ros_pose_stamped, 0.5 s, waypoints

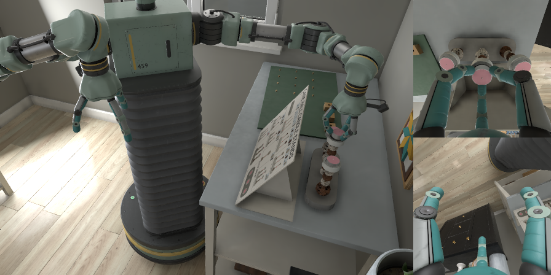R 424 -159 370, 0 0 -100, 0 100 0, 142, tips 0 -82 147, 71 41 147, -71 41 147. L 471 529 228, 0 0 -100, 99 -11 0, 33, tips 0 23 146, 20 -12 147, -23 -13 146. Base. Camera 1106 -81 857, -74 20 -65, 26 97 0
right_pose: {position: {x: 0.4243, y: -0.1587, z: 0.3704}, orientation: {x: 0.000, y: -1.000, z: 0.000, w: 0.001}}
right_gripper: {position: 0.1421}
right_thumb: {thumb_x: 0.0000, thumb_y: -0.0819, thumb_z: 0.1467}
right_index: {index_x: 0.0707, index_y: 0.0408, index_z: 0.1467}
right_middle: {middle_x: -0.0707, middle_y: 0.0408, middle_z: 0.1467}
left_pose: {position: {x: 0.4712, y: 0.5285, z: 0.2277}, orientation: {x: -0.744, y: -0.669, z: 0.001, w: 0.000}}
left_gripper: {position: 0.0329}
left_thumb: {thumb_x: 0.0000, thumb_y: 0.0233, thumb_z: 0.1461}
left_index: {index_x: 0.0203, index_y: -0.0122, index_z: 0.1466}
left_middle: {middle_x: -0.0226, middle_y: -0.0135, middle_z: 0.1458}
base: {forward: 0.0000, left: 0.0000, turn_left: 0.000}

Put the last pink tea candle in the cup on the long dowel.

right_pose: {position: {x: 0.4239, y: -0.1583, z: 0.3706}, orientation: {x: 0.000, y: -1.000, z: 0.000, w: 0.001}}
right_thumb: {thumb_x: 0.0000, thumb_y: -0.0818, thumb_z: 0.1467}
left_pose: {position: {x: 0.4719, y: 0.5277, z: 0.2188}, orientation: {x: -0.744, y: -0.668, z: 0.002, w: 0.000}}
left_gripper: {position: 0.0176}
left_thumb: {thumb_x: 0.0000, thumb_y: 0.0169, thumb_z: 0.1438}
left_index: {index_x: 0.0119, index_y: -0.0081, index_z: 0.1430}
left_middle: {middle_x: -0.0136, middle_y: -0.0083, middle_z: 0.1420}
base: {forward: 0.0002, left: -0.0002, turn_left: -0.001}
